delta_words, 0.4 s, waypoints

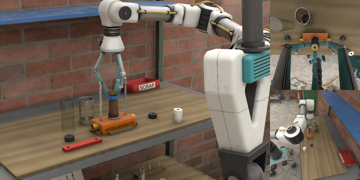R -83 474 1591, 0 100 -1, 99 0 13, 35, tips 0 -23 200, 21 12 199, -21 12 200. Base. Camera 637, 0 29 96, 100 1 0

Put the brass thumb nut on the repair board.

R down 2 close 27t500516496i482490495m518489494 B500500500
